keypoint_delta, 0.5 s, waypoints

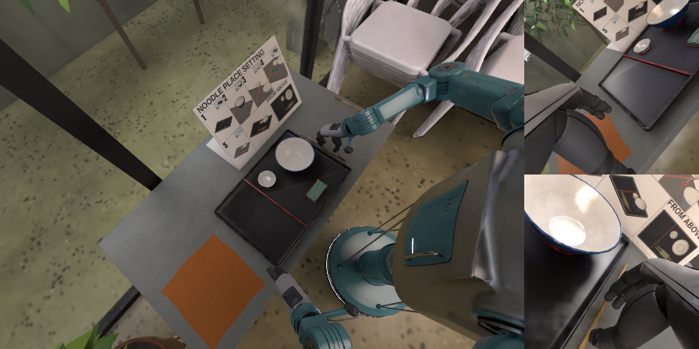R 208 845 484, 11 99 -9, -76 14 63, 41, tips 15 19 125, 21 75 125, 4 74 125. L 28 726 -17, 0 100 0, 64 0 -77, 96, tips 15 12 123, 21 -106 124, 4 -106 125. Base. Camera 1681, -6 91 40, 100 6 0

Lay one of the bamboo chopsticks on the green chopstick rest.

R506517507495500503502499498t500501500i500500500m500500500 L500500500 B500500500
